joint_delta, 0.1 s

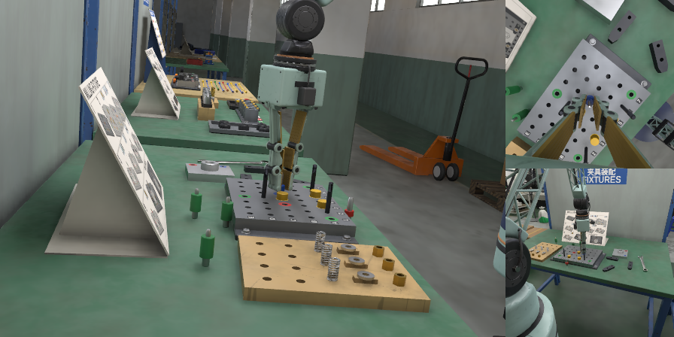R joints -6 42 114 0 24 66, 730 69 56, 0 0 -100, -87 -50 0, 19. Torso joints 161. Camera 944 1317 351, -12 -97 -22, -99 10 10

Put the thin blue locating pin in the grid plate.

R500504501500495500498
